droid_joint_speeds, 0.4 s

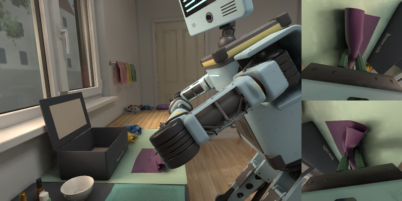R joints 83 32 -95 129 16 -80 6, 409 -43 36, 57 26 -78, -80 -1 -59, 18. L joints 87 24 -99 126 19 -88 11, 407 20 35, 58 -17 -80, 81 -1 59, 21. Torso joints 408. Base. Camera 332 792 389, 13 -98 -14, -99 -13 -5

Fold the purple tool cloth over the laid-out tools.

[0.13, 0.00, 0.23, -0.22, 0.89, 0.16, -0.23, 0.86, 0.07, 0.03, 0.28, -0.22, 0.80, 0.18, -0.27, 0.85, 0.000, 0.000, 0.000, 0.000]
